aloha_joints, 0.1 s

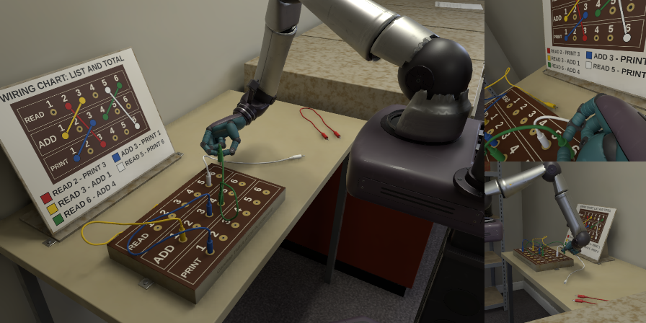R joints 16 70 -10 86 -103 -76 91, 510 20 87, -40 71 -59, 87 49 0, 2, tips 17 34 106, 18 57 108, 6 45 62, -10 44 56, -22 42 50. Torso joints 793. Base. Camera 4 734 612, 44 -73 -52, -85 -52 0
[0.277, 1.215, -0.183, 1.503, -1.791, -1.323, 1.584, 0.02, 0.017, 0.034, 0.106, 0.018, 0.057, 0.108, 0.006, 0.045, 0.062, -0.010, 0.044, 0.056, -0.022, 0.042, 0.050, 0.793, 0.000, 0.000, 0.000]

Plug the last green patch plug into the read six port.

[0.277, 1.224, -0.176, 1.510, -1.781, -1.317, 1.564, 0.00, 0.018, 0.040, 0.103, 0.020, 0.051, 0.104, 0.006, 0.045, 0.063, -0.010, 0.044, 0.056, -0.022, 0.042, 0.050, 0.793, 0.000, 0.000, 0.000]
